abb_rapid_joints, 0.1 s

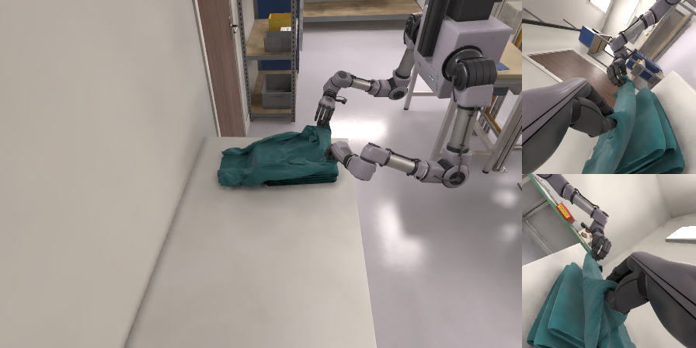R joints -4 15 117 81 -71 -78, 437 -117 940, 40 52 -75, 4 81 59, 0, tips 17 47 120, 22 63 127, 5 58 127, -11 51 122, -29 51 109. L joints -4 15 117 81 -71 -78, 437 117 940, 40 -52 -75, -4 81 -58, 0, tips 14 -39 125, 21 -54 127, 5 -53 127, -11 -48 122, -28 -48 109. Torso joints 504. Base. Camera 711 1218 1868, 2 -74 -67, -100 3 -6
T_ROB_R: MoveAbsJ [-3.9,15.3,116.9,81.2,-70.5,-78.2], vmax, fine, tool0;
T_ROB_R: g_MoveTo 0.0;
T_ROB_R: Set_thumb [16.8,47.2,120.0];
T_ROB_R: Set_index [21.8,62.7,127.0];
T_ROB_R: Set_middle [5.0,57.6,126.5];
T_ROB_R: Set_ring [-11.1,50.8,122.3];
T_ROB_R: Set_little [-28.8,50.7,109.1];
T_ROB_L: MoveAbsJ [-3.6,15.1,116.9,81.0,-71.2,-78.1], vmax, fine, tool0;
T_ROB_L: g_MoveTo 0.0;
T_ROB_L: Set_thumb [14.5,-39.1,125.0];
T_ROB_L: Set_index [21.0,-53.9,126.7];
T_ROB_L: Set_middle [5.0,-53.0,126.8];
T_ROB_L: Set_ring [-10.8,-48.1,121.9];
T_ROB_L: Set_little [-28.3,-48.0,109.3];
Set_torso [504.0];
Set_base [0.0,0.0,0.0];

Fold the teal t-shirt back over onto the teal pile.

T_ROB_R: MoveAbsJ [-6.9,18.4,113.5,92.5,-67.0,-94.5], vmax, fine, tool0;
T_ROB_R: Set_thumb [21.4,77.3,101.0];
T_ROB_R: Set_index [18.7,32.0,112.7];
T_ROB_R: Set_middle [5.0,42.5,118.3];
T_ROB_R: Set_ring [-10.4,44.3,119.2];
T_ROB_R: Set_little [-29.0,50.6,109.2];
T_ROB_L: MoveAbsJ [-6.4,18.1,113.3,92.0,-67.6,-94.0], vmax, fine, tool0;
T_ROB_L: Set_thumb [22.6,-85.5,95.7];
T_ROB_L: Set_index [18.9,-23.6,111.3];
T_ROB_L: Set_middle [5.0,-37.0,117.3];
T_ROB_L: Set_ring [-10.8,-46.8,121.4];
